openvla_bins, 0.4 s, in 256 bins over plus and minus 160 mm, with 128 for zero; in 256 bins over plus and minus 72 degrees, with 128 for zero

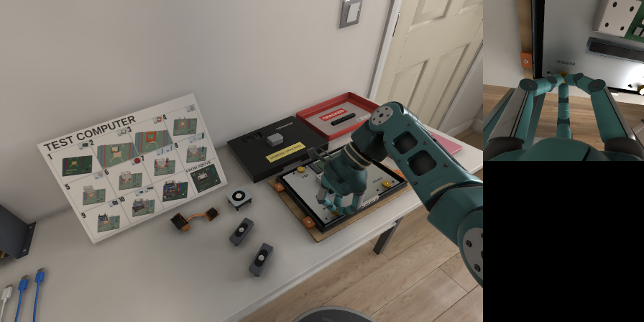R 240 113 582, 13 73 67, 99 -17 -1, 5, tips 0 -11 152, 9 5 153, -9 5 153. Base. Camera 559, -13 -73 -67

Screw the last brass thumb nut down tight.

129 133 132 121 89 93 9 128 128 128 128 128 128 128 128 128 128 128 128
